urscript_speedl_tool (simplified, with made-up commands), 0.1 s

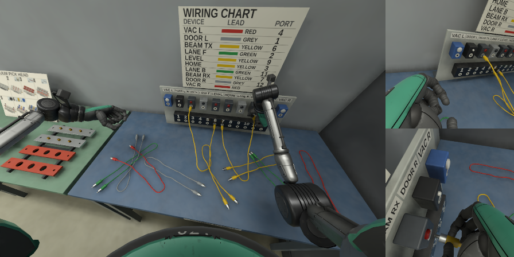R 298 425 480, -22 81 55, 88 41 -25, 2, tips 17 34 106, 19 56 108, 7 45 62, -10 42 56, -22 42 51. L -290 379 392, 73 65 -21, -24 -5 -97, 11, tips 17 -28 106, 17 -66 108, 6 -43 74, -10 -40 66, -22 -39 60. Base. Head 0 45. Camera 595, 0 72 70, 100 0 0

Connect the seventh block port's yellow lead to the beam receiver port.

right: speedl(in_tool([0.025, -0.005, 0.014, 0.00, 0.00, 0.00]), a=5)
right: rq_move(255)
right: set_thumb([0.000, 0.000, 0.000])
right: set_index([0.000, 0.000, 0.000])
right: set_middle([0.000, 0.000, 0.000])
right: set_ring([0.000, 0.000, 0.000])
right: set_little([0.000, 0.000, 0.000])
left: speedl(in_tool([0.000, 0.000, 0.000, 0.00, 0.00, 0.00]), a=5)
left: rq_move(225)
left: set_thumb([0.000, 0.000, 0.000])
left: set_index([0.000, 0.000, 0.000])
left: set_middle([0.000, 0.000, 0.000])
left: set_ring([0.000, 0.000, 0.000])
left: set_little([0.000, 0.000, 0.000])
set_base([0.000, 0.000, 0.00])
set_head([0.00, 0.00])
